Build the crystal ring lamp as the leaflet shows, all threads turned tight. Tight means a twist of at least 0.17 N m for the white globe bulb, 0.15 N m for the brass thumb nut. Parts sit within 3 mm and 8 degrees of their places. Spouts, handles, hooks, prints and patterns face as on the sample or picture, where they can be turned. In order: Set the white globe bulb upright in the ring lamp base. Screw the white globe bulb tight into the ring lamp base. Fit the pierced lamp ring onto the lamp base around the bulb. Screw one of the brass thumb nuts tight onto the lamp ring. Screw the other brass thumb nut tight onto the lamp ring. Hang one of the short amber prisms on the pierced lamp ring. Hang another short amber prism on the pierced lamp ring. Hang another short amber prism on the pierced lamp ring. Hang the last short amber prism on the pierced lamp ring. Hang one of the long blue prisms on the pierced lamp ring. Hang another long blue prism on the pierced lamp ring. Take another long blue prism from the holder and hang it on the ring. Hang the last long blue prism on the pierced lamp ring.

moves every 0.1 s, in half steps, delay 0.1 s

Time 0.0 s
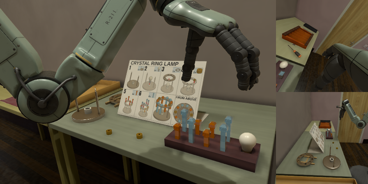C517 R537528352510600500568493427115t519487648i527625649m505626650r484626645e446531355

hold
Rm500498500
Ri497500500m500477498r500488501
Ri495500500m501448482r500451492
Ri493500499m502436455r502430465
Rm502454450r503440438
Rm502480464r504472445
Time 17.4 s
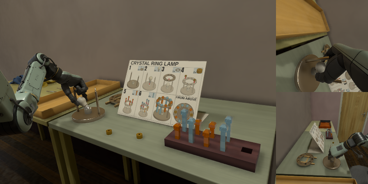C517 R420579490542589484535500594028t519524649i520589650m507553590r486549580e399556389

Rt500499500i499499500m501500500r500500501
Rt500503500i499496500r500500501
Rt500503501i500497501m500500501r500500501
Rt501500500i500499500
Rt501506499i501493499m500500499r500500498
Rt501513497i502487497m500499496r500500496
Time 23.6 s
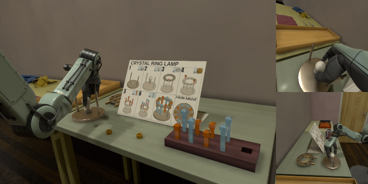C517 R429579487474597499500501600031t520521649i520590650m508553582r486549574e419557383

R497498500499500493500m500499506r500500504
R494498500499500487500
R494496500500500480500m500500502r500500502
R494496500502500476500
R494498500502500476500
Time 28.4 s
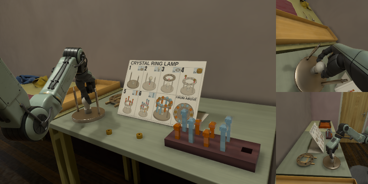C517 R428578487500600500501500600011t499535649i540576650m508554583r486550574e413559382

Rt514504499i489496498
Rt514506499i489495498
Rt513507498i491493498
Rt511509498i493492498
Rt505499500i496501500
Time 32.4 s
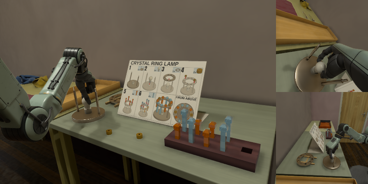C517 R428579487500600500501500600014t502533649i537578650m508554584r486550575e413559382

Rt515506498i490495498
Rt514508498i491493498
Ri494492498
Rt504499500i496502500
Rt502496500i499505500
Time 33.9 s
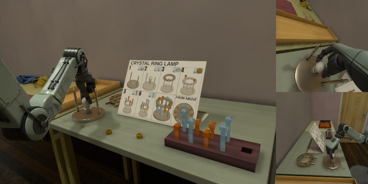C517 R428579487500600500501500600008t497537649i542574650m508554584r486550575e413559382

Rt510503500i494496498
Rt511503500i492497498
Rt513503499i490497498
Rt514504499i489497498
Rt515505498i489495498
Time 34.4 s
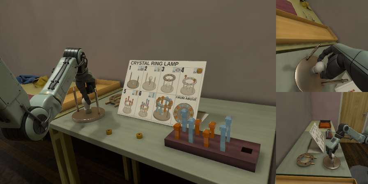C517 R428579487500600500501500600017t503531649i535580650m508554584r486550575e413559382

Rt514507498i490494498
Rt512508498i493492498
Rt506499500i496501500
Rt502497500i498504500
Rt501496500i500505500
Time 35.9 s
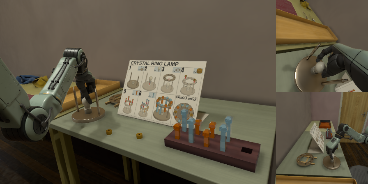C517 R428579487500600500501500600008t497537649i542575650m508554584r486550575e413559382

Rt511502500i492496498
Rt513502500i491497498
Rt514503499i490497498
R499500499t514505499i489496498
Rt514506498i490494498
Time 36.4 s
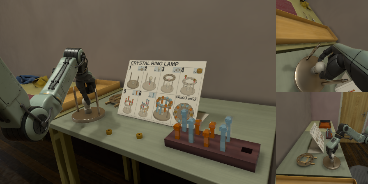C517 R428579487500600500501500600017t504531649i535580650m508554584r486550575e413559382

Rt512508498i491493498
Rt510509498
Rt504498500i497503500
Rt502496500i500505500
Rt498496500i502504500
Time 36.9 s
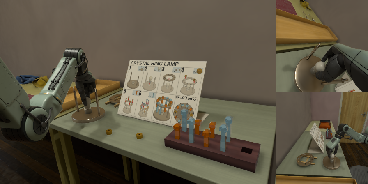C517 R428579487500600500501500600024t518526649i520584650m508554584r486550575e413559382

R500500500t490499500i510501500
Rt481505500i518495500
Rt479510499i521490500
Rt485511499i514489500
Rt495511499i504490499
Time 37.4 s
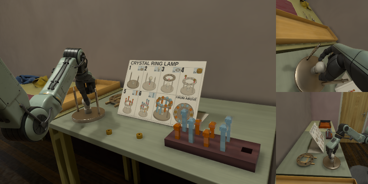C517 R428579487500600500501500600023t501527649i538584650m508554584r486550575e413559382

Rt504511500i496490498
Rt508511500i494490498
Rt508505501i495494499
Rt508504501i494495499
Rt510502500i493496498
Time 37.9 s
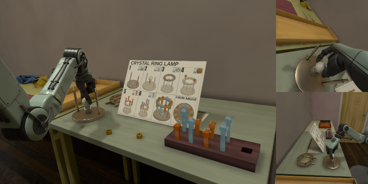C517 R428579487500600500501500600008t497537649i542574650m508554584r486550575e413559382

Rt511502500i491497498
Rt513502499i490497498
Rt514504499i489496498
Rt515505498i490495498
Rt513507498i491493498
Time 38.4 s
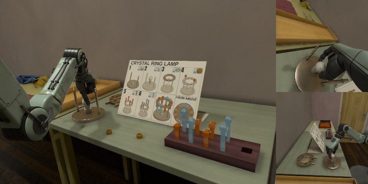C517 R428579487500600500501500600018t506530649i533581650m508554584r486550575e413559382

Rt511508498i493492498
Rt505499500i496501500
Rt502496500i498504500
Rt500496500i501505500
Rt494498500i507503500
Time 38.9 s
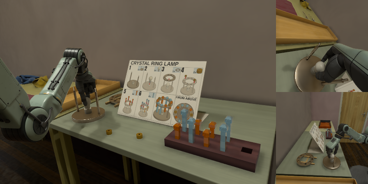C517 R428579487500600500501500600026t519525649i520586650m508554584r486550575e413559382

Rt484502500i515498500
Rt478508500i520491500
Rt481511499i517489500
R500500500t492512499i509490500
Rt502511500i500490499
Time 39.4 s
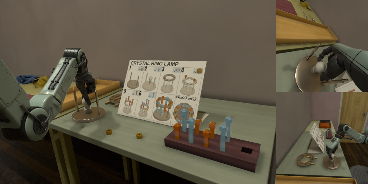C517 R428579487500600500501500600020t497528649i541581650m508554584r486550575e413559382

Rt507511500i494490498
Rt508506501
Rt508504501i495495499
Rt509503500i494496498
Rt510503500i492497498
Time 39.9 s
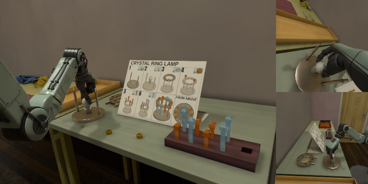C517 R428579487500600500501500600009t498536649i541575650m508554584r486550575e413559382

Rt513502499i491497498
Rt514503499i489497498
Rt515505499i489495498
Rt514506498i490494498
Rt512508498i493492498
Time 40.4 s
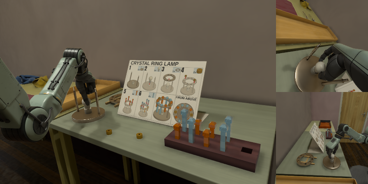C517 R428579487500600500501500600020t508529649i531582650m508554584r486550575e413559382

Rt506500500i495501500
Rt503497500i498503500
Rt501496500i499505500
Rt497497500i503503500
R500502500t488500500i512500500
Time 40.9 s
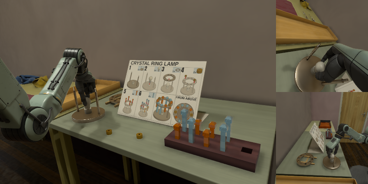C517 R428579487500600500501500600027t519524649i520587650m508554584r486550575e413559382

Rt480506500i519494500
Rt479511499i520489500
Rt487511499i512489500
Rt498511499i503490499
Rt506511500i496490498
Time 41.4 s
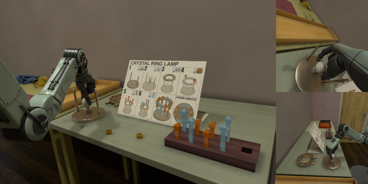C517 R428579487500600500501500600016t495531649i544579651m508554584r486550575e413559382

Rt508510501i494491498
Rt508505501i494494499
Rt509504501i494495499
Rt511502500i493496498
Rt512502500i491497498
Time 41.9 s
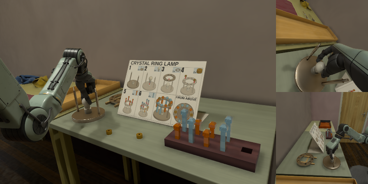C517 R428579487500600500501500600010t498536649i541576651m508554584r486550575e413559382

Rt514503499i490497498
Rt515504499i489496498
Rt514506498i489494498
Rt513507498i491493498
Rt510509498i494492498
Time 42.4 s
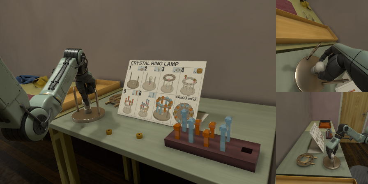C517 R428579487500600500501500600022t512527649i527584651m508554584r486550575e413559382

Rt504499500i497502500
Rt501496500i499505500
Rt499496500i501505500
Rt492498500i508502500
Rt483503500i517496500
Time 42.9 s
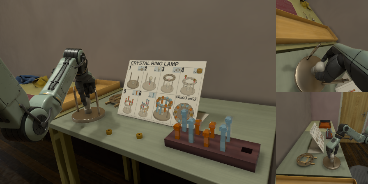C517 R428579487500600500501500600029t519523649i520588650m508554584r486550575e413559382

Rt478509500i521490500
Rt483512499i515489500
Rt493511499i506490499
Rt503511500i498490499
Rt507511500i494490498
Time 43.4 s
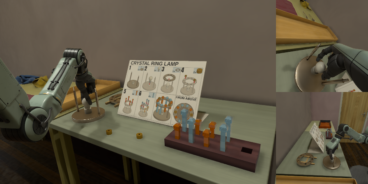C517 R428579487500600500501500600014t495533649i543578650m508554584r486550575e413559382

Rt509506501i495493499
Rt508504501i495495499
Rt510503500i494496498
Rt511502500i492497498
Rt513502499i490497498
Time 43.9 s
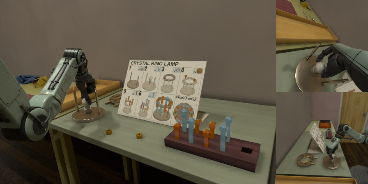C517 R428579487500600500501500600011t499535649i540576651m508554584r486550575e413559382

Rt514503499i489497498
Rt514505499i489495498
Rt513507498i490494498
Rt512508498i493492498
Rt506499500i496501500
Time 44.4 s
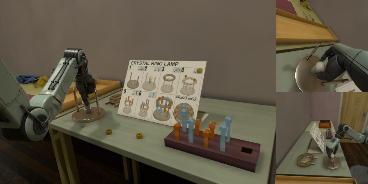C517 R428579487500600500501500600022t512528649i526583650m508554584r486550575e413559382

Rt503497500i499504500
Rt501496500i500505500
Rt495497500i505503500
Rt486501500i513499500
Rt479507500i520493500
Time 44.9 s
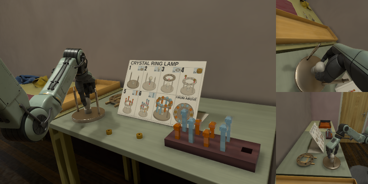C517 R428579487500600500501500600029t519523649i521588650m508554584r486550575e413559382

Rt480511499i519489500
Rt489511499i510489500
Rt499511500i500490499
R500502500t506511500i494490498
Rt508510501i494491498
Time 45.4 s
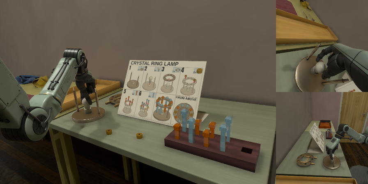C517 R428579487500600500501500600011t495535649i543576650m508554584r486550575e413559382

Rt508505501i495494499
Rt509503501i495496499
Rt511502500i493497498
Rt513502500i491497498
Rt514503499i489497498
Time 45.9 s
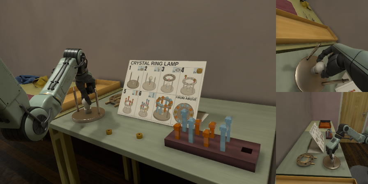C517 R428579487500600500501500600012t500534649i539577651m508554584r486550575e413559382

Rt515504499i489496498
Rt514506498i490494498
Rt513508498i492493498
Rt510509498i495492498
Rt504498500i497503500
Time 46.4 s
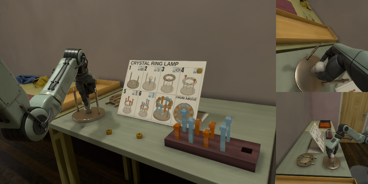C517 R428580487500600500501500600023t515527649i523584650m508554584r486550575e413559382

Rt501495500i499505500
Rt498496500i502504500
Rt490499500i510501500
Rt481505500i518495500
Rt479510499i521490500
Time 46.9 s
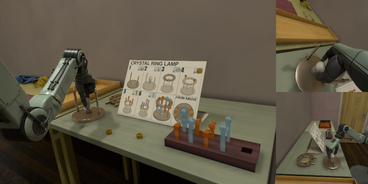C517 R428580487500600500501500600030t518523649i521589650m508554584r486550575e413559382

Rt485512499i514489500
Rt496511499i505490499
Rt504511500i496490498
Rt508510500i494490498
Rt508505501i495494499
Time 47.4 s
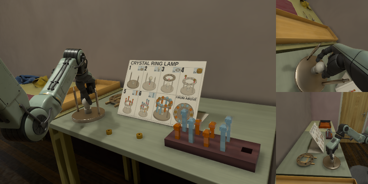C517 R428580487500600500501500600008t496537648i543574650m508554584r486550575e413559382

Rt509504501i495495499
Rt510503500i493496498
Rt511502500i491497498
Rt514502499i490497498
Rt514504499i489497498
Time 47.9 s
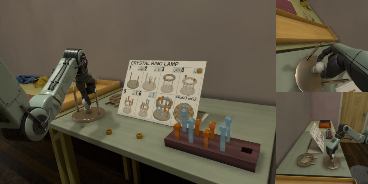C517 R428580487500600500501500600012t500534649i539577650m508554584r486550575e413559382

Rt515505498i490495498
Rt513507498i491493498
Rt511508498i493492498
Rt505499500i496502500
Rt502496500i498504500
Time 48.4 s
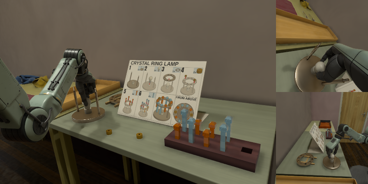C517 R428580487500600500501500600023t517527649i522584650m508554584r486550575e413559382

Rt500495500i501505500
R500500500t494497500i507503500
Rt484502500i515498500
Rt478509500i520492500
Rt481512499i517489500
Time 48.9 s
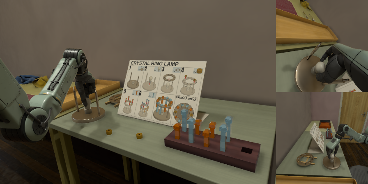C517 R428580487500600500501500600030t512523649i528589650m508554584r486550575e413559382

Rt491511499i508490500
Rt502511500i500490499
Rt507511500i494490498
Rt509506501
Rt508504501i495494499
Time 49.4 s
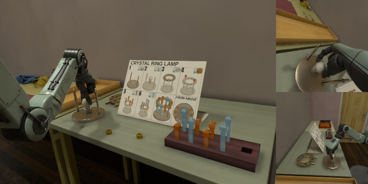C517 R428580487500600500501500600008t497537649i542575650m508554584r486550575e413559382

Rt509503501i494495499
Rt510503500i492496498
Rt512502499i490497498
Rt514503499i489497498
Rt515504498i490496498
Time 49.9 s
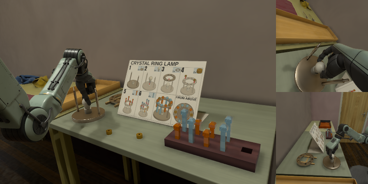C517 R428580487500600500501500600014t502533649i537578651m508554584r486550575e413559382

Rt514506498i491494498
Rt512508498i493493498
Rt506499500i494501500
Rt503497500i497503500
Rt501495500i499505500
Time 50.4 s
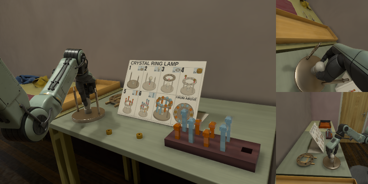C517 R428580487500600500501500600023t518527649i522584650m508554584r486550575e413559382

Rt497496500i504503500
Rt488500500i512500500
Rt480506500i519494500
Rt479511499i520490499
R500500500t487512499i512490500
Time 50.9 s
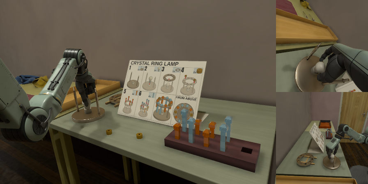C517 R428580487500600500501500600029t511523649i528588651m508554584r486550575e413559382

Rt497511499i502490499
Rt505511501i495490499
Rt508510501i494490498
Rt508504501i495494499
Rt509503501i495496499
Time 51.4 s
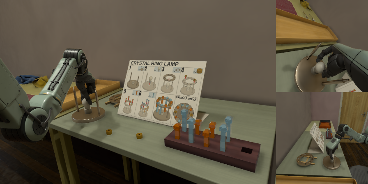C517 R428580487500600500501500600007t497538649i542574650m508554584r486550575e413559382

Rt510502500i493497498
R500502500t512502500i491497498
Rt514502499i490497498
Rt515503499i490496498
Rt515505498i490495498
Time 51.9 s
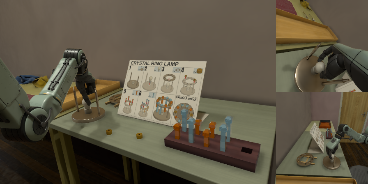C517 R428580487500600500501500600015t503532649i535579650m508554584r486550575e413559382

Rt513507498i491494498
Rt511508498i494493498
Rt504498500i496502500
Rt502495500i499505500
Rt499495500i501505500
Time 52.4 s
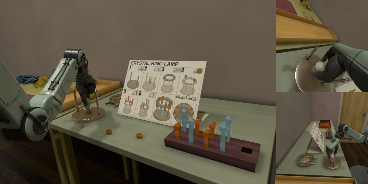C517 R428580487500600500501500600024t519526649i520584650m508554584r486550575e413559382

Rt492498500i508502500
Rt483504500i517497500
Rt478510500i521491500
Rt483512499i515489500
Rt493511499i506490499
